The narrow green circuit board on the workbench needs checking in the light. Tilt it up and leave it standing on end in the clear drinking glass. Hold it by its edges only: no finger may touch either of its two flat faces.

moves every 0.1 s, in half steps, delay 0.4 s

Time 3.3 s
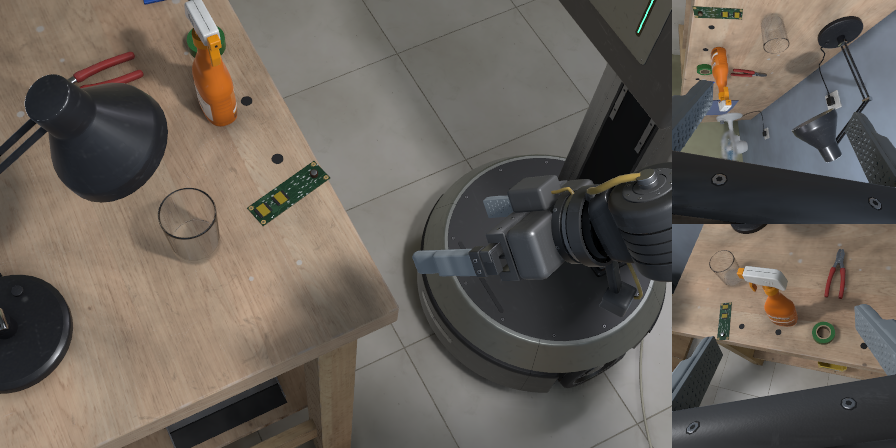C562 R477694495448564443426501568110e540651591 L527693348433568530435466432110e630671316

hold
L491512509499500502500
L476530521497498505500
L458552537495494509500
L445566550496492512500
L438576558499490515500
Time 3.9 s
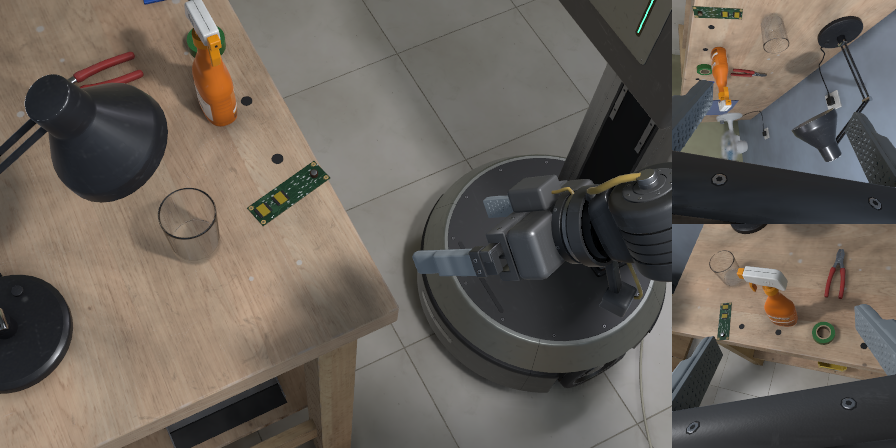C562 R477694495448564443426501568110e540651591 L527694348433568530435466432110e630671316

L439580561501488516494
L441580562505486516500
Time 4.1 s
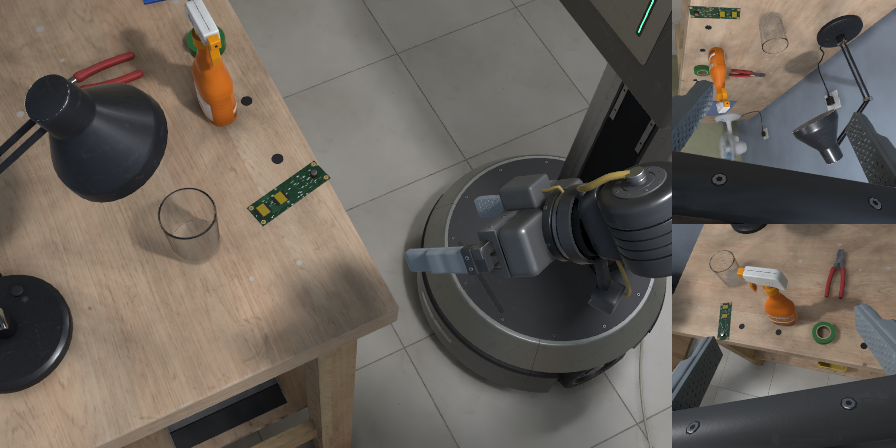C562 R477693495448564443426500568110e540651591 L524698351431567528437463432110e628673315

L445580562508484515485e430530504
L445580562510482516500e427534505
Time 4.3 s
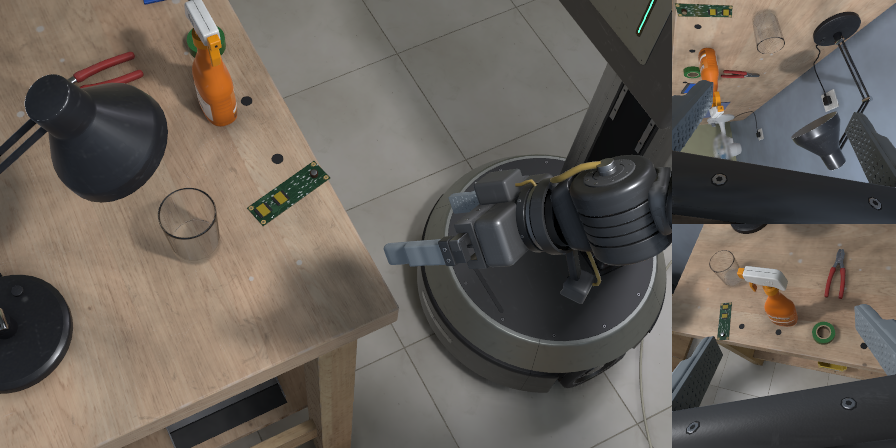C562 R477694495448564443426500568110e540651591 L519704355428565526439460431110e626674315

L449578564511482517488
L452578563514482516500
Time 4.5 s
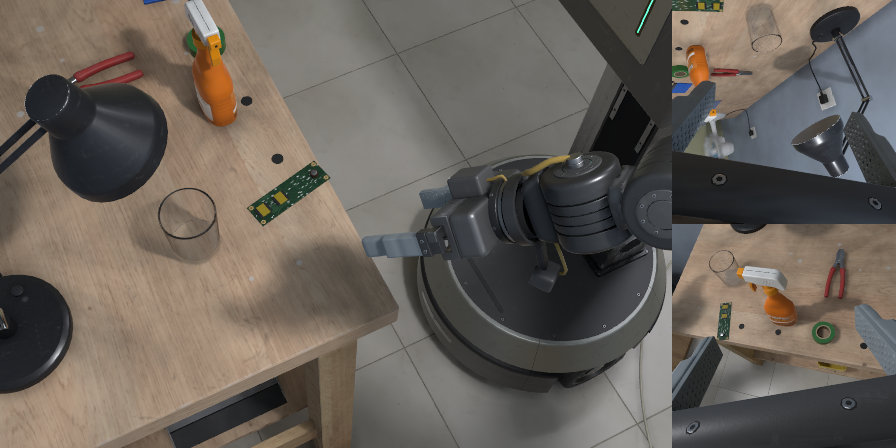C562 R477694495448564443426501568110e540651591 L513711361424561523445458428104e620677314

L456576563515480515488
L458576564518478514500
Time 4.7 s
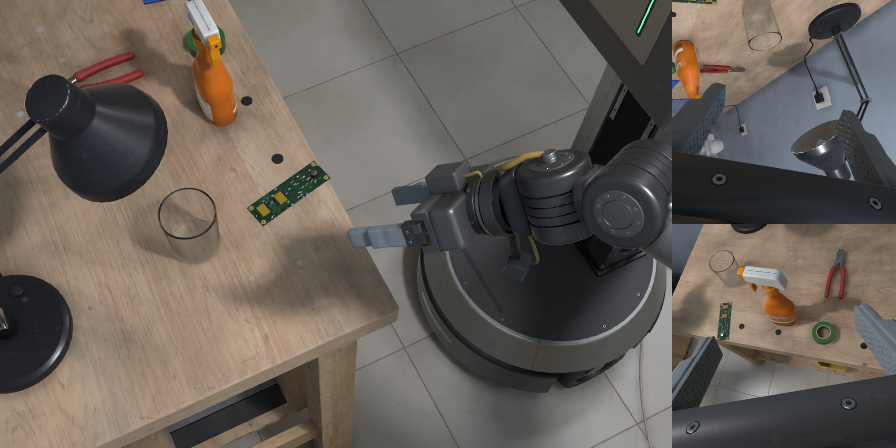C562 R477694495448564443426500568110e540651591 L506721368419555519452457423092e610681315

L461572567519474515489
L464572569520472513500e401574543
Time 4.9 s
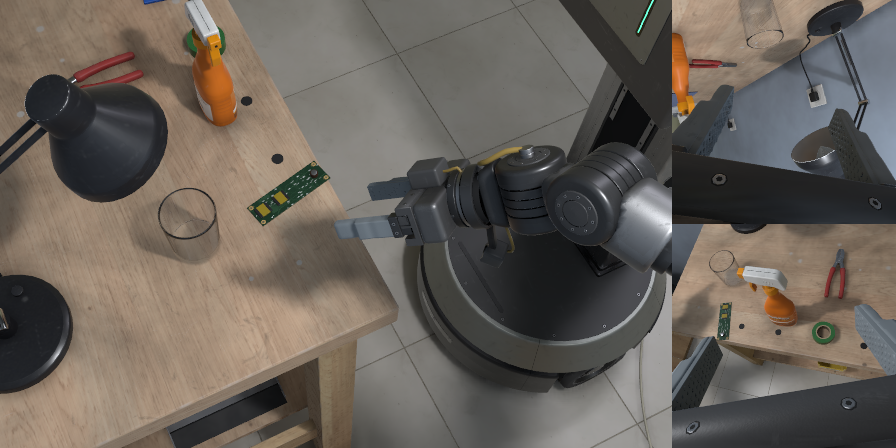C562 R477694495448564443426501568110e540651591 L502728375415550517459458419080e602686316

L468570571521470511495e401574557
L471568573522468509500e398570571
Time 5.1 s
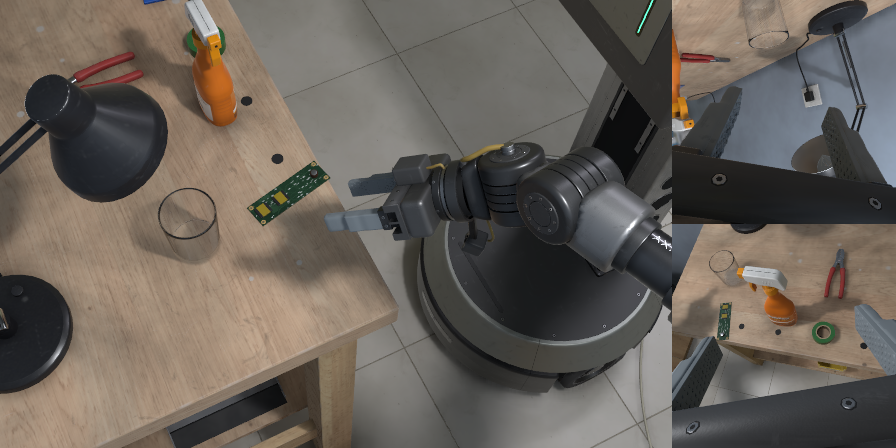C562 R477694495448564443426500568110e540651591 L498736381412546513467461414067e593692318

L476568573523464507500e394590587
L482556570522468505500e418644593
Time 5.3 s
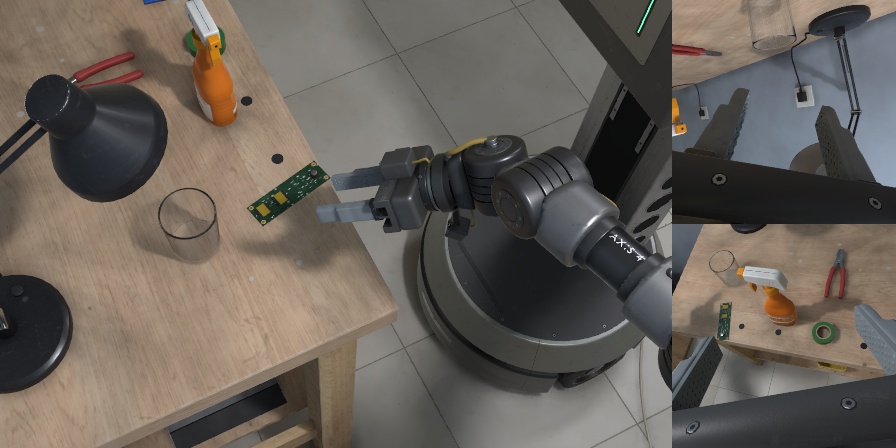C562 R477694495448564443426500568110e540650591 L494743387409541508477466409056e584699322

L488540554519474503500e461696592
L494530533513476500500e496708586
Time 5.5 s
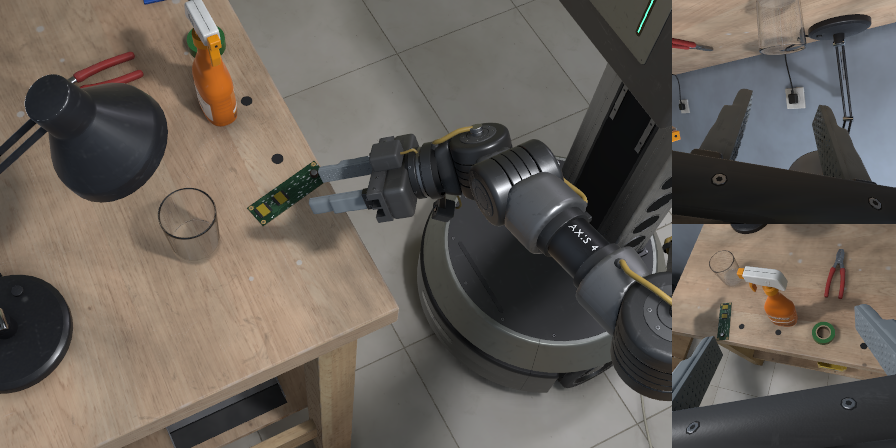C562 R477694495448564443426500568110e540651591 L491749394408538501487472405051e574706328

L497528523512476499500e512668581
L498530526510478498500e506612575
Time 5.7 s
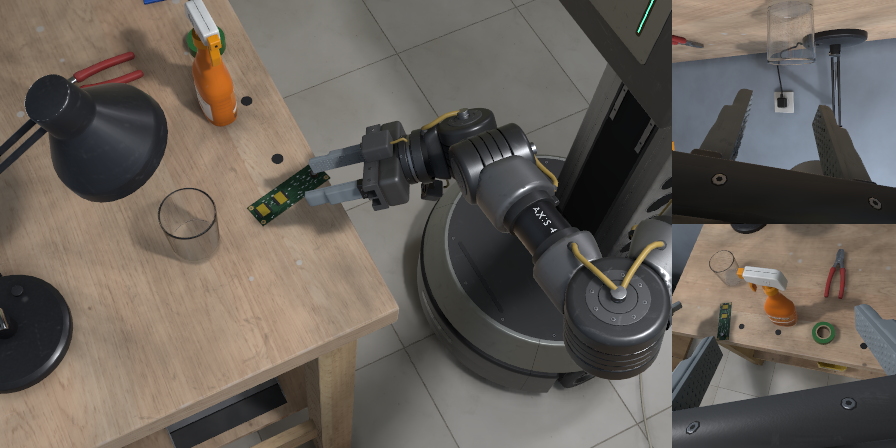C562 R477694495448564443426500568110e540650591 L489755401407536494499479402051e565717337

L496536538513470497500e497596593
L496546552518460496500e490590619
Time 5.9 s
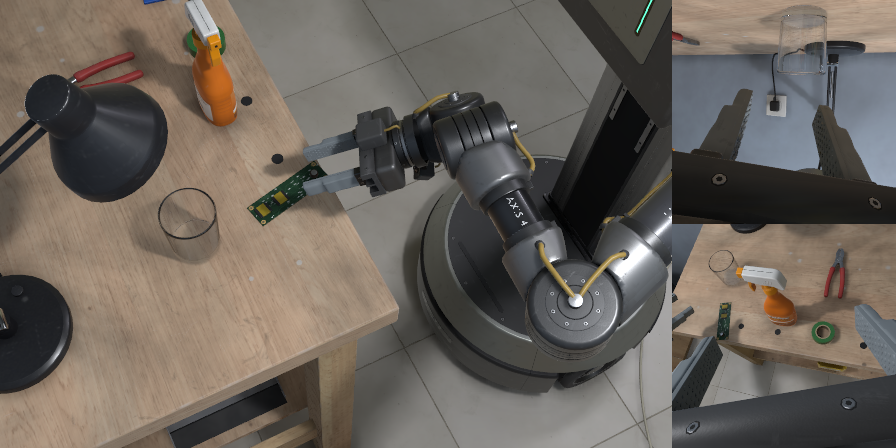C562 R477694495448564443426501568110e540651591 L488757405407537490504484401051e564728341

L501556555521452490500e491582630
L505554547518452487500e488554618
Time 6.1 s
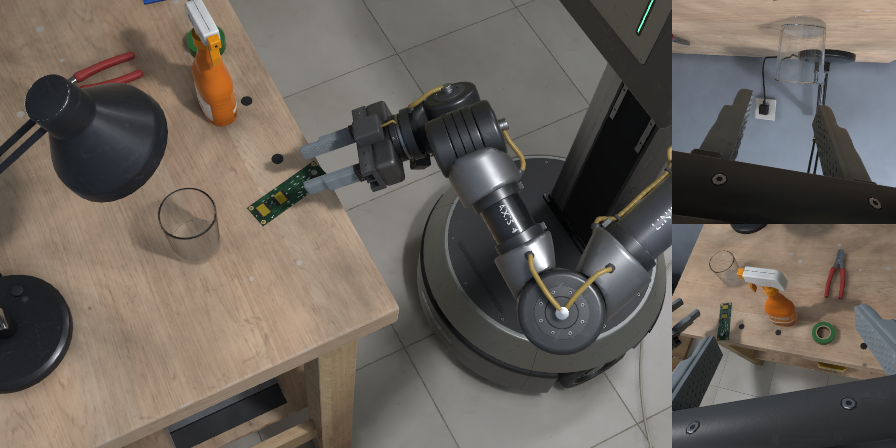C562 R477693495448564443426500568110e540650591 L488761407409538484512488401051e565746350

L508552536514454487500e490534601
L511548526511456488500
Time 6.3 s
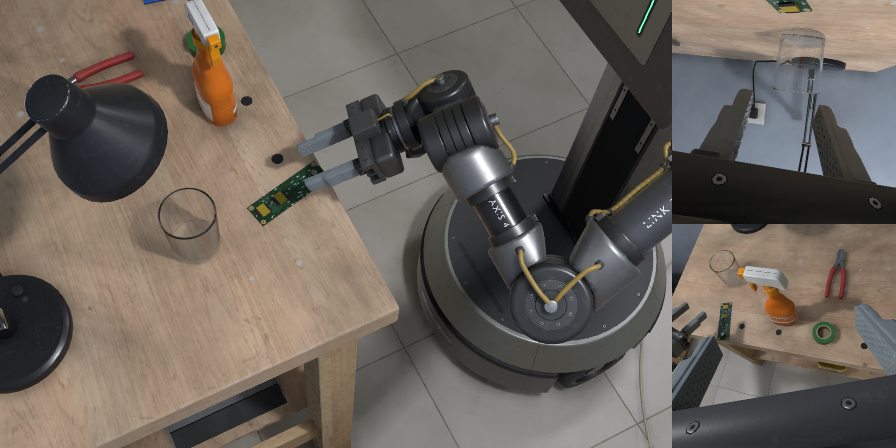C562 R477694495448564443426500568110e540651591 L487766412412541475525494403051e565760364

L510540516510464489500
L506532510507472490500
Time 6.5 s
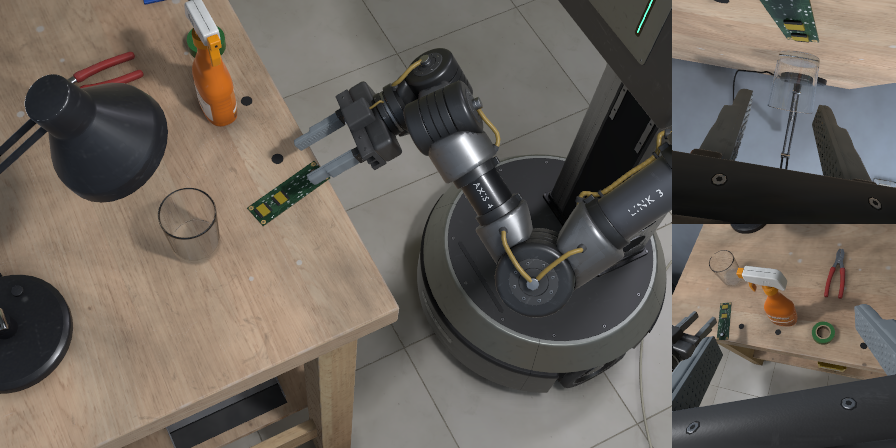C562 R477694495448564443426501568110e540651591 L487771417419546464540498408051e564766375

L503520504504484493500
L502508501
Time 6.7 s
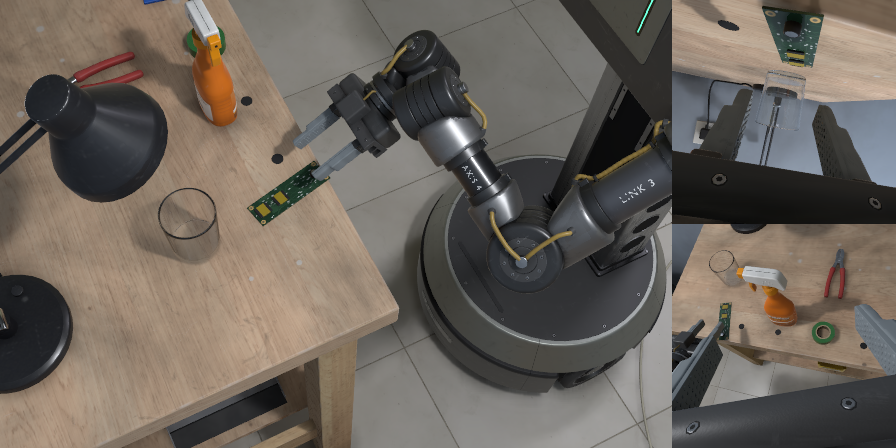C562 R477694495448564443426500568110e540651591 L488776420427551454553500415051e563768384

L501500498500498500500
hold
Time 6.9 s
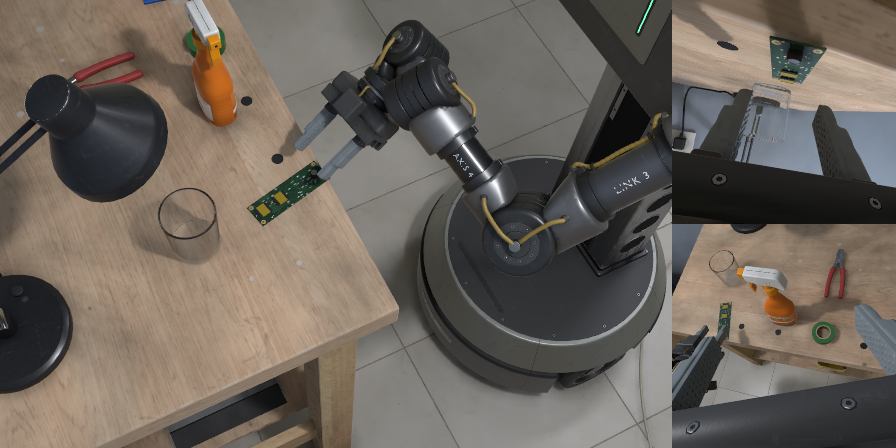C562 R477694495448564443426501568110e540651591 L489778421433554450560500420051e563769387

hold
L502512501
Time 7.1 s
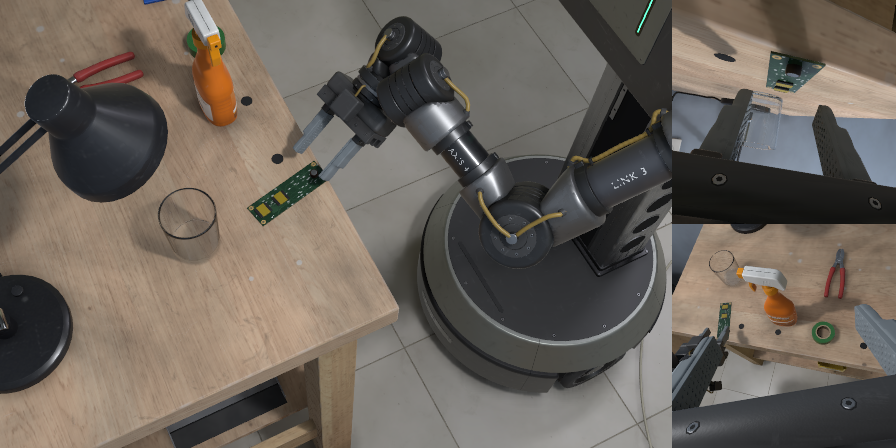C562 R477694495448564443426501568110e540651591 L489780421436556447564500423051e562769391

L504526502
L504532502
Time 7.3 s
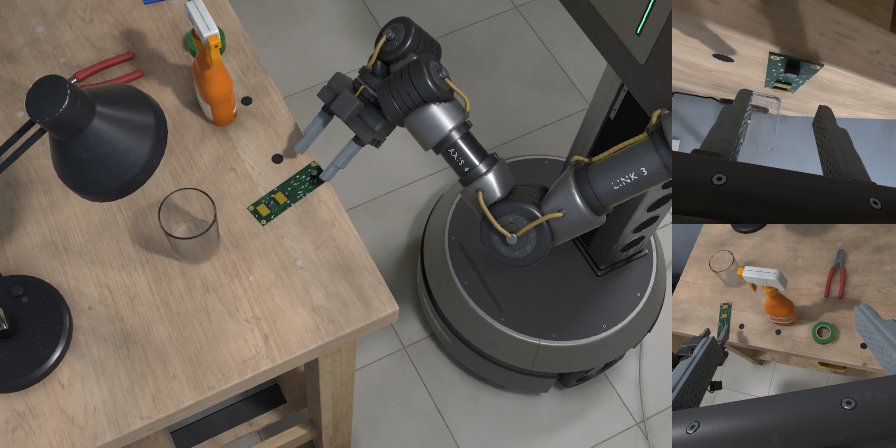C562 R477694495448564443426500568110e540651591 L489780421436556447564500423051e562769391

L503526499
L501520498
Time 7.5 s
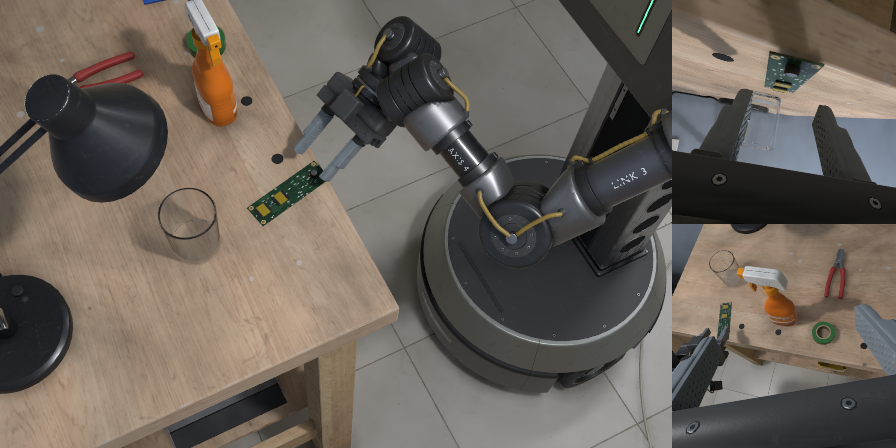C562 R477694495448564443426501568110e540651591 L489780421436556447564500423051e562769391

L500516500
hold
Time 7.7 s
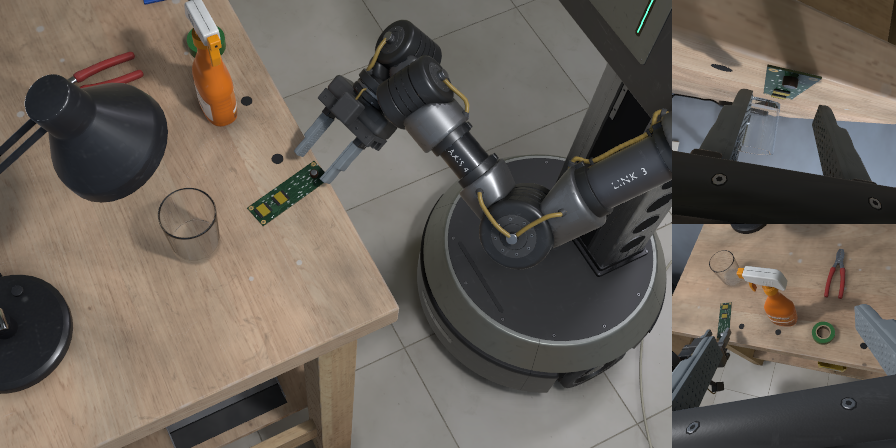C562 R477694495448564443426501568110e540651591 L489784421436556447564500423051e563769390

L500504500
hold
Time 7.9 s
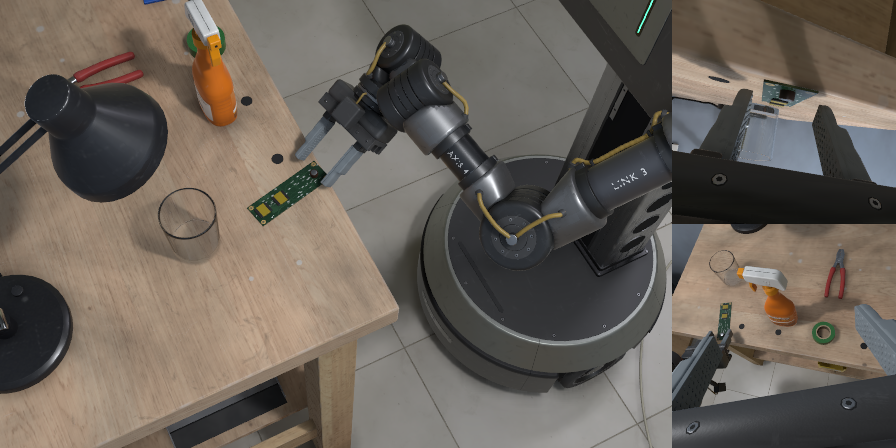C562 R477694495448564443426501568110e540651591 L490785421436556447564500423051e563769390

hold
L500504500500500500481
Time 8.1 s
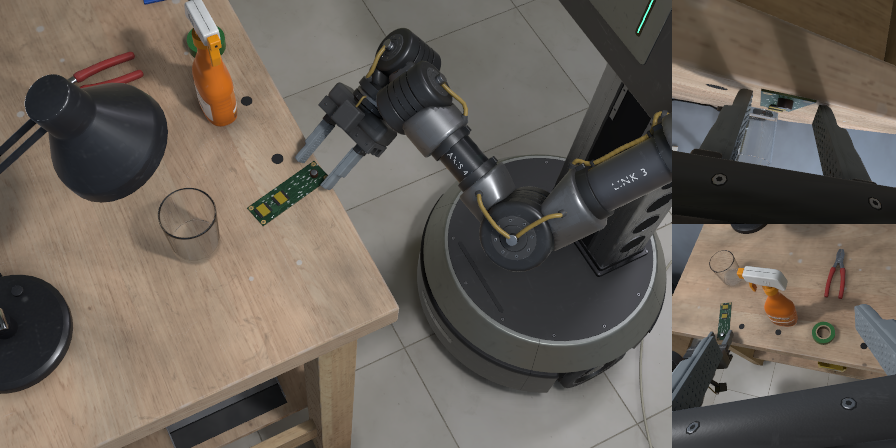C562 R477694495448564443426501568110e540651591 L489787421436556447564500423051e563769389

hold
hold
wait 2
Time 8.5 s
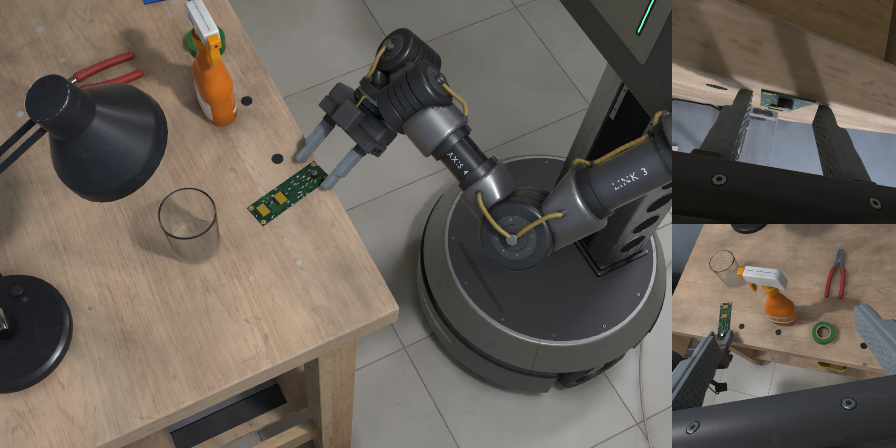C562 R477694495448564443426500568110e540651591 L489787421436555447564500423051e562769389

hold
L499492502504500500500
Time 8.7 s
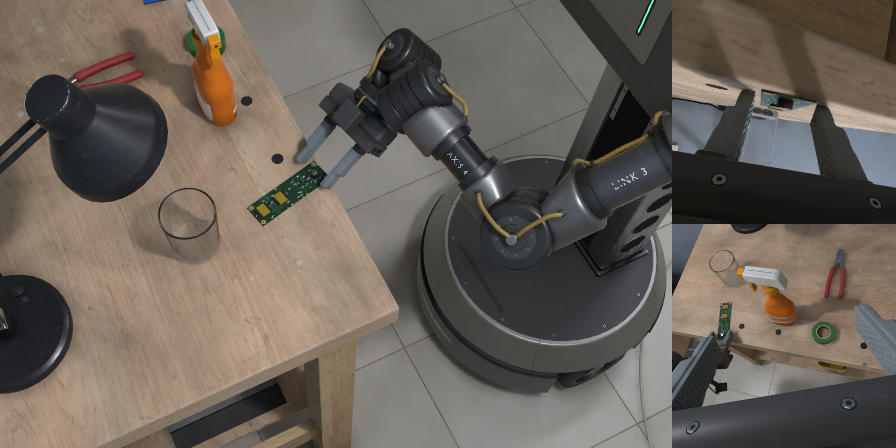C562 R477694495448564443426500568110e540651591 L489787421436555446564500423040e562769389

L496474503511502506500
L491448504523502516500
L483430507537500528500
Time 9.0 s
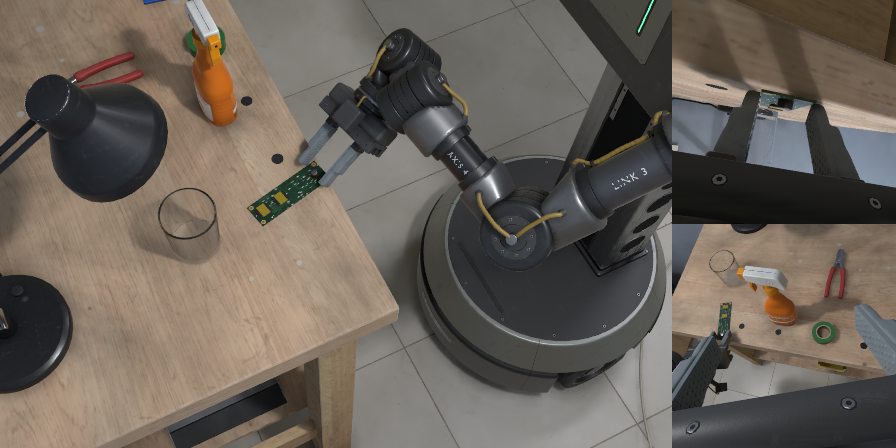C562 R477694495448564443426501568110e540651591 L490787421436555446564500423039e562769389

L474420511553496537500
L466416514567492539500
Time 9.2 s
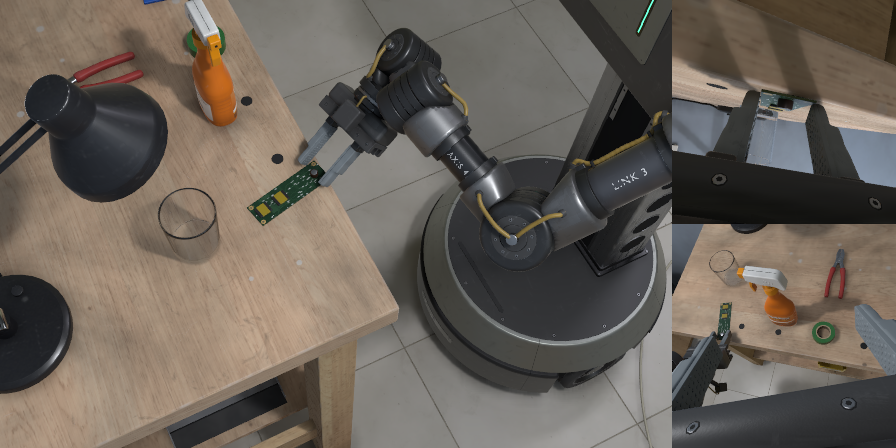C562 R477694495448564443426501568110e540651591 L489785421435556448564503423039e563769389

L460418516575488539500
L459424515576484535500
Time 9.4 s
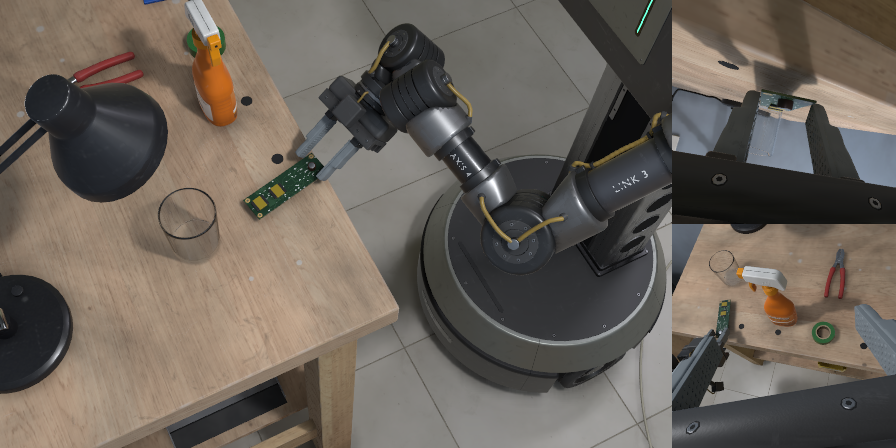C562 R477694495448564443426501568110e540651591 L488779422431556455563516424039e563769387

L459432510576480532500
L459436506577476529500
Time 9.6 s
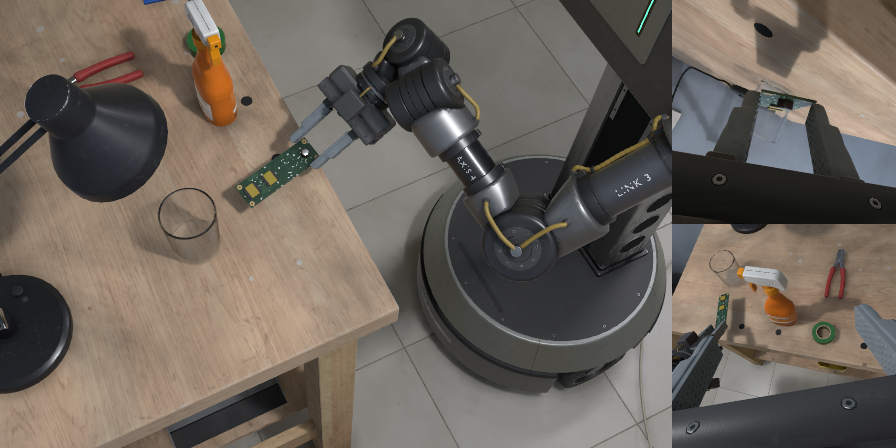C562 R477694495448564443426501568110e540651591 L485771423424555465561540432039e562767384

L459440501579472525500
L459444497579468521500
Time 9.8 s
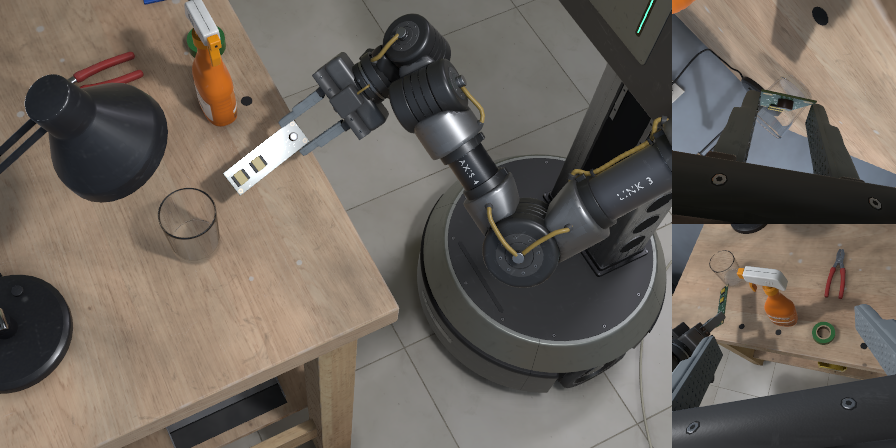C562 R477694495448564443426501568110e540651591 L481763425419553475558563448039e561765381

L461448493577464517500
L461450489576462515500
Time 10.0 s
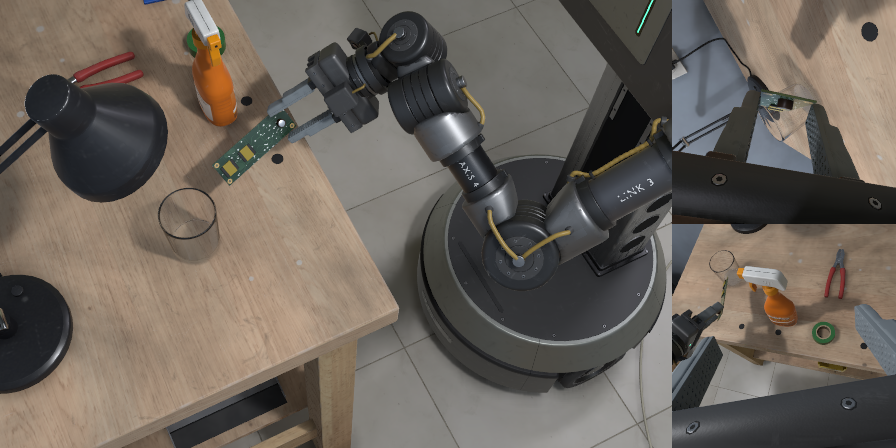C562 R477694495448564443426501568110e540651591 L478759425417551480555575464039e561764380

L462452482575460512500
L463454476573456511500
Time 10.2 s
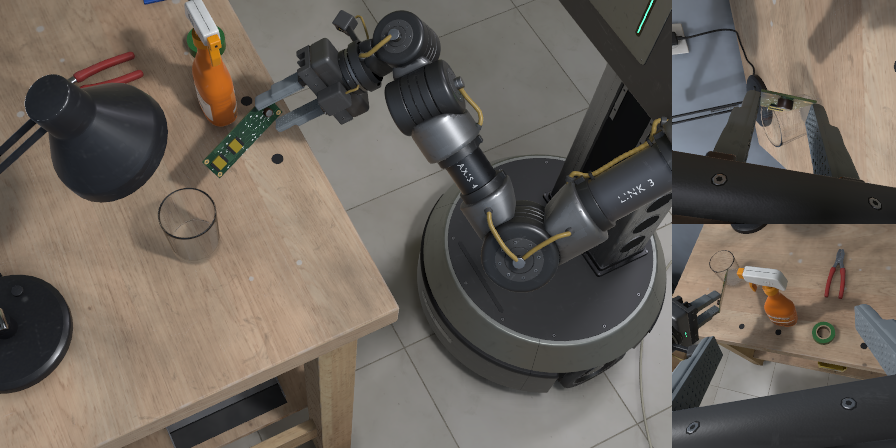C562 R477694495448564443426501568110e540651591 L474753425414550485551586492039e560763379

L466458471572454508500
L467460465570450505500
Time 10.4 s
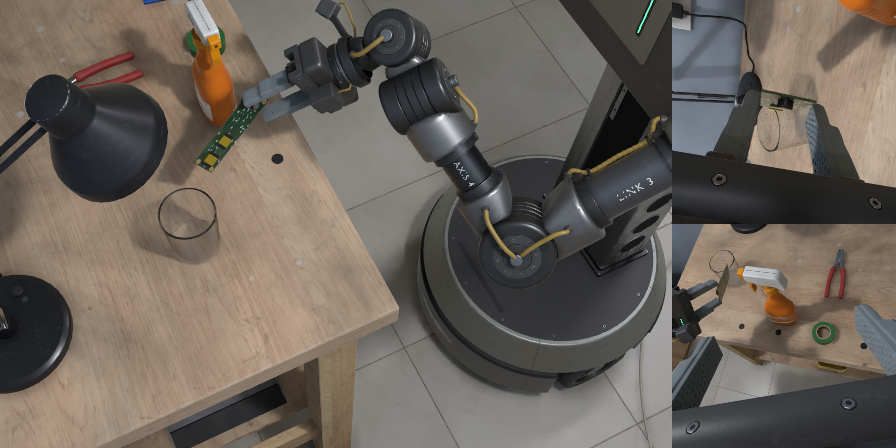C562 R477694495448564443426501568110e540651591 L469747424413548488544586527039e558761381

L469466459569448502500
L471468456566444498500
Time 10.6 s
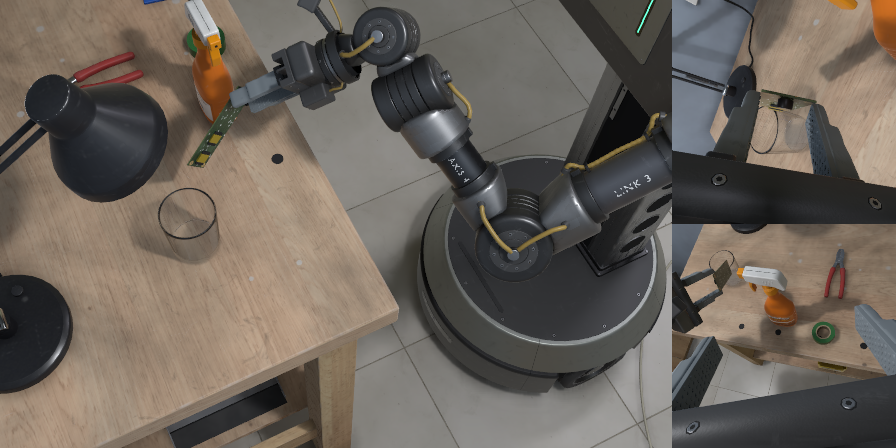C562 R477694495448564443426501568110e540651591 L466743423413548488538580547039e557761382

L475474449565442493500
L478478442560440488500
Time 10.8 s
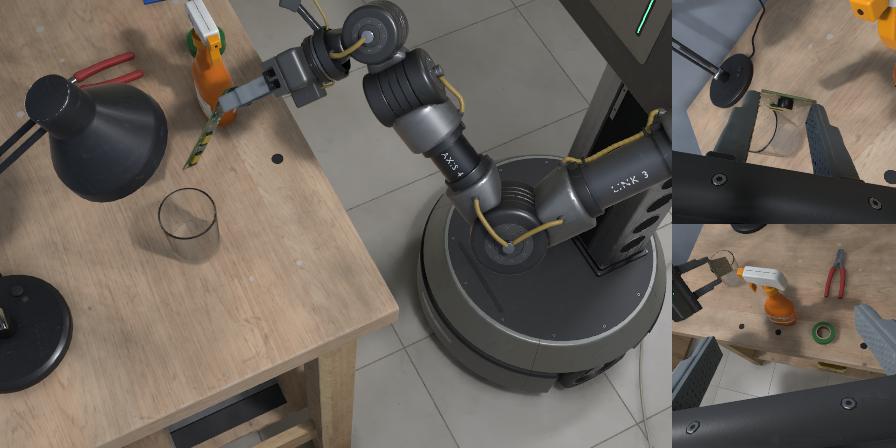C562 R477694495448564443426501568110e540651591 L462740420414550486527566570039e556759384

L483488437554440483500
L487494437544444480500
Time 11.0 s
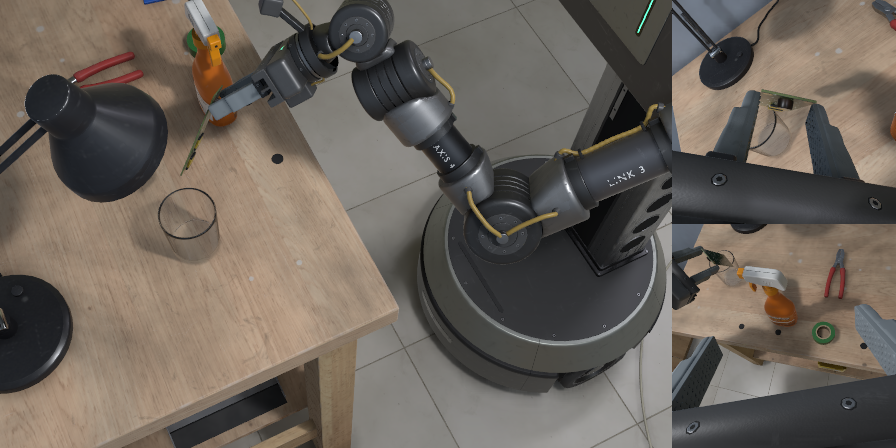C562 R477694495448564443426501568110e540651591 L459736415418554482509543590039e552755388

L492498442535452480500
L495504453525462482500
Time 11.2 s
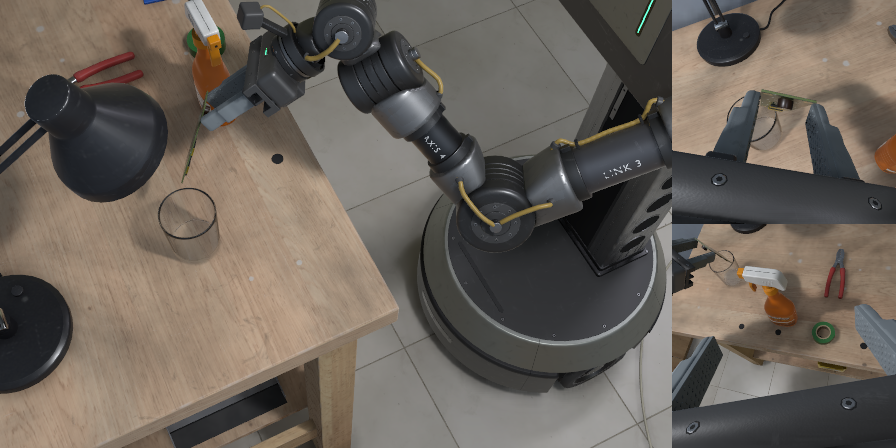C562 R477694495448564443426500568110e540651591 L456733409424561479491523597039e549750391

L499504468515476488500
L498502486507488495500
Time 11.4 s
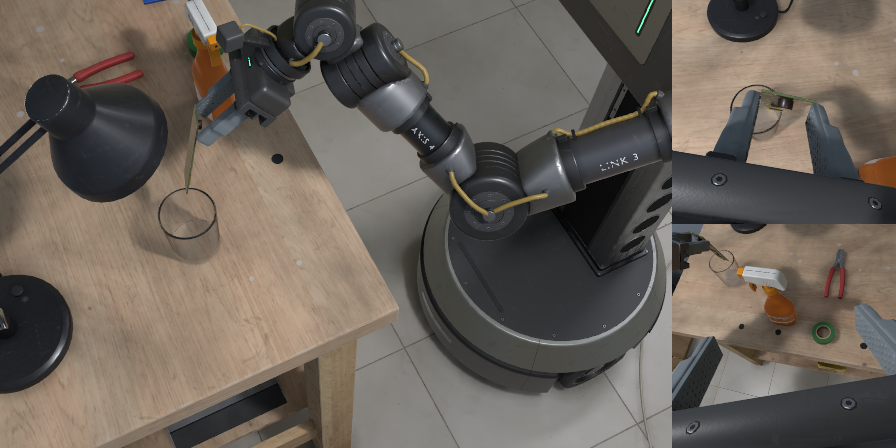C562 R477694495448564443426500568110e540651591 L455733405430568476478511597039e547748391

hold
hold
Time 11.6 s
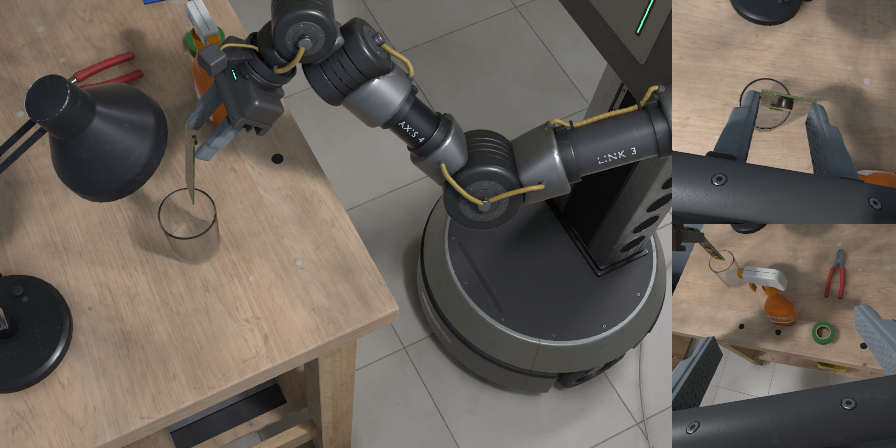C562 R477694495448564443426501568110e540651591 L455733399439575474464503593039e544742392

hold
L503520499
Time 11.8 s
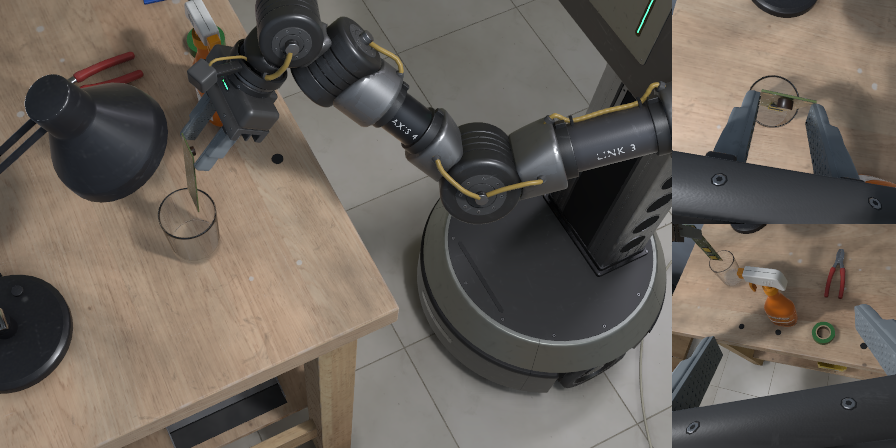C562 R477694495448564443426500568110e540651591 L454734397444578473457500590039e543739393

L503542499501500498500
L504566500
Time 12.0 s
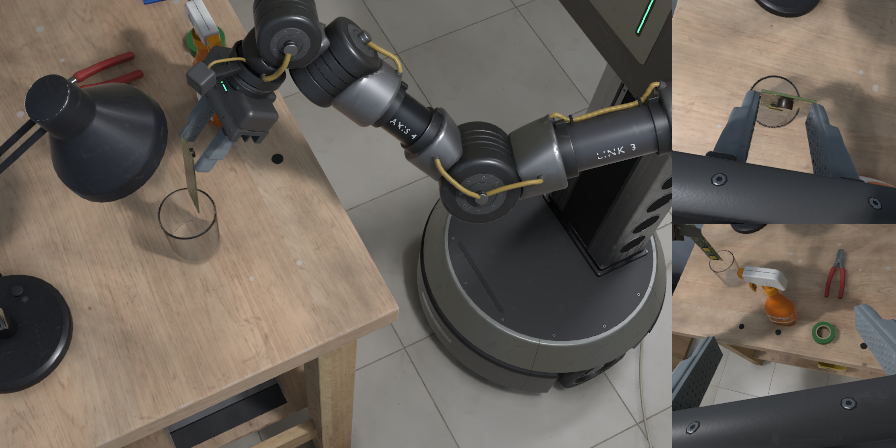C562 R477694495448564443426501568110e540651591 L454733397444579473456500590039e543738393

L505574503
L507578504
L508572502
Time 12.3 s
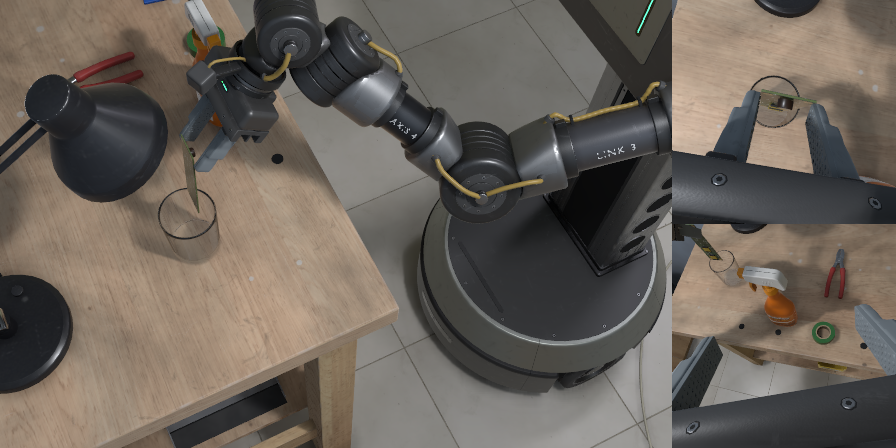C562 R477694495448564443426501568110e540651591 L454736397444579473456500590039e544740392

L506560501
L504546502
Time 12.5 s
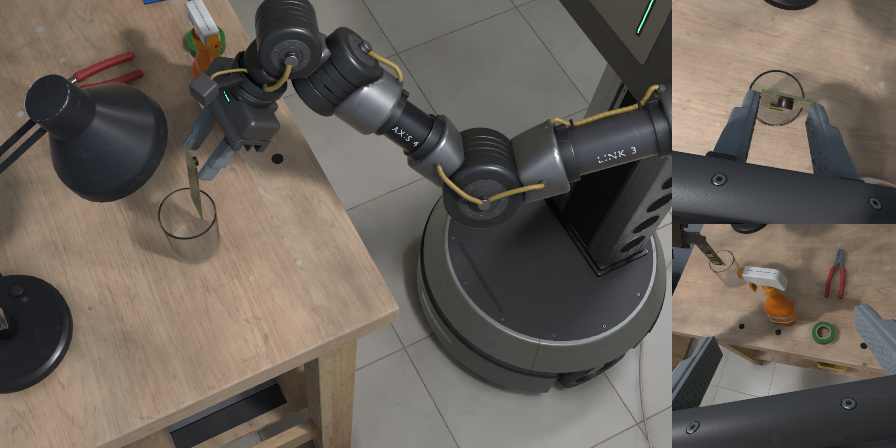C562 R477694495448564443426501568110e540651591 L455742397445579473456500590039e546745392

L502530501
L502520501
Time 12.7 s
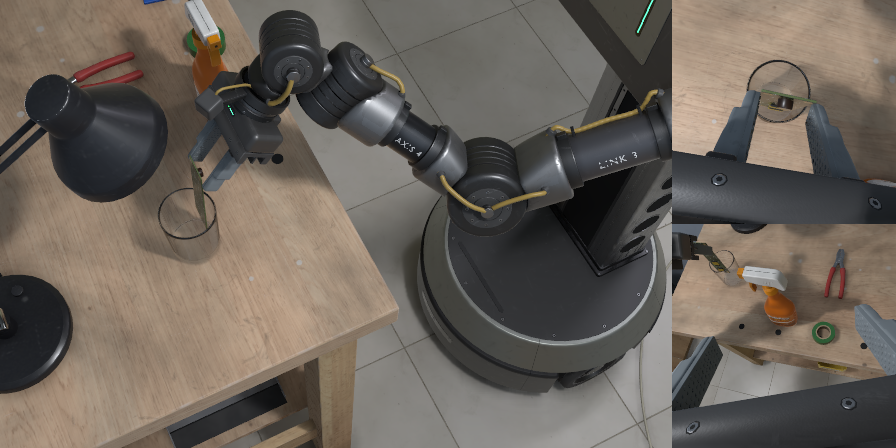C562 R477694495448564443426501568110e540651591 L455749397445579473456500590039e548749392

hold
hold
